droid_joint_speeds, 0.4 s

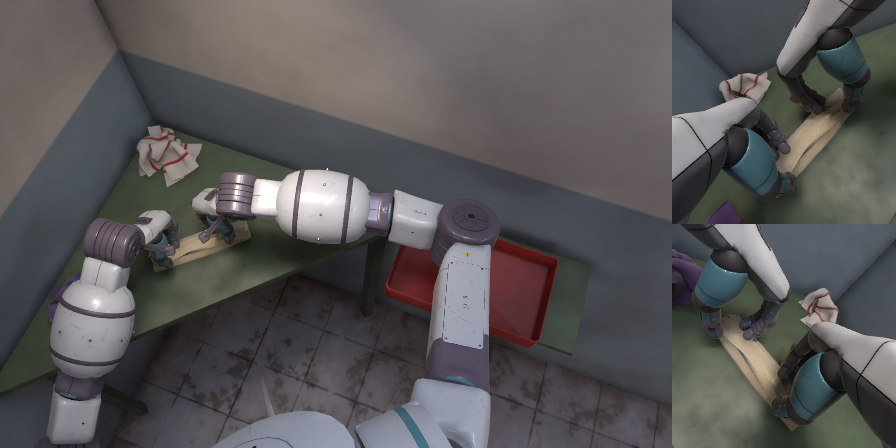R joints 92 38 -76 102 55 -69 42, 739 -49 53, -17 -1 -99, 91 38 -16, 30, tips 21 33 153, 30 83 155, 6 83 155. L joints 62 23 -32 103 36 -93 19, 734 77 54, -17 0 -98, -92 36 16, 30, tips 21 -33 154, 30 -83 154, 6 -83 155. Torso joints 453. Base. Camera 111 -87 1286, 40 -16 -90, -38 -92 0

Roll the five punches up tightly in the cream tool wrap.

[-0.02, 0.02, 0.00, 0.06, -0.03, -0.01, 0.03, 0.75, 0.000, 0.000, 0.000, 0.000, 0.000, 0.000, 0.000, 0.000, 0.000, -0.03, 0.01, 0.00, 0.05, 0.00, -0.01, 0.02, 0.74, 0.000, 0.000, 0.000, 0.000, 0.000, 0.000, 0.000, 0.000, 0.000, 0.000, 0.000, 0.000, 0.000]
